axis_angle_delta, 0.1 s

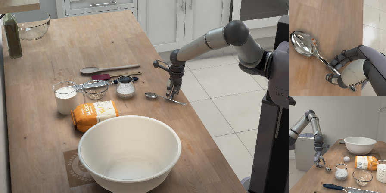R 251 -455 919, 51 -6 -86, -85 -13 -50, 18, tips 12 24 105, 20 55 105, 5 54 105, -9 34 55. Camera 1770 297 2038, -73 -41 -55, -49 87 -1

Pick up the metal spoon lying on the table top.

position: 0.2 0.0 -0.4; gripper: 0.9; thumb: 0.0 0.5 0.0; index: 0.0 -0.3 0.0; middle: 0.0 -0.5 0.0; ring: 0.0 0.0 0.0
